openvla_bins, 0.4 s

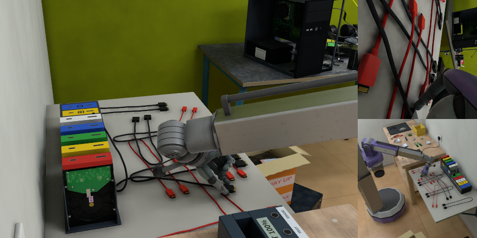R 116 166 1029, 59 78 20, 19 -37 91, 15, tips 15 24 122, 15 71 123, 6 36 87, -9 31 78, -19 32 71. Base. Camera 604, 2 -90 -43

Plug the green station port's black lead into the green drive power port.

128 130 128 128 128 128 21 127 133 129 128 125 128 128 128 128 128 128 128 128 128 128 128 128 128
